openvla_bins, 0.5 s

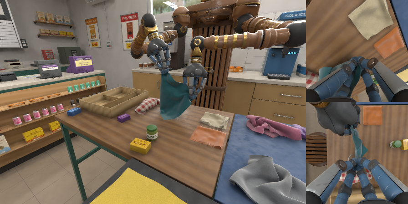R 66 -186 809, 32 94 13, -94 34 -10, 1, tips 0 -11 182, 11 1 181, 0 9 183, -10 -2 184. L 225 -37 795, -7 98 16, 86 14 -49, 2, tips 0 10 181, 8 -2 183, -1 -11 183, -11 1 181. Base. Camera 391, -2 -93 -36

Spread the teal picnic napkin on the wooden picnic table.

117 127 124 126 129 126 0 128 128 128 128 128 128 128 128 128 128 128 128 127 111 101 135 184 122 0 128 128 128 128 128 128 128 128 128 128 128 128 128 128 128
